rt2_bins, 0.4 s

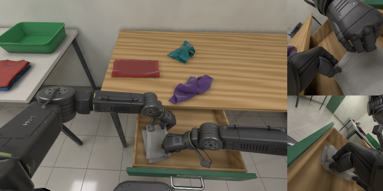R 292 -95 734, 0 12 -99, 7 99 12, 4, tips 12 26 105, 18 43 106, 3 43 107, -10 39 102, -23 40 92. L 397 -94 735, -1 8 -100, -7 99 8, 3, tips 14 -27 104, 19 -44 106, 4 -41 107, -11 -38 102, -23 -40 92. Base. Head 2 52. Camera 128 1 1323, 61 2 -79, 3 -100 0

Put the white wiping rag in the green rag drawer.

0 129 124 124 136 127 127 255 128 128 128 128 128 128 128 128 128 128 128 128 128 128 128 128 124 122 136 129 128 255 128 128 128 128 128 128 128 128 128 128 128 128 128 128 128 128 128 128 128 128
